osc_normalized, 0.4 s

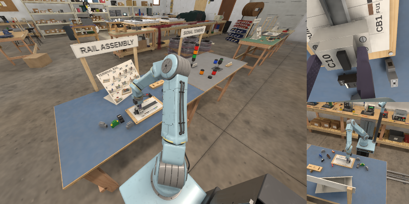R 516 -140 949, -1 -1 -100, -100 0 1, 53. Base. Camera 5 133 1523, 58 -46 -67, -62 -78 0

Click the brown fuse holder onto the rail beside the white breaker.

[0.014, -0.138, 0.109, -0.001, -0.006, -0.256, -0.46, 0.000, 0.000, 0.000]
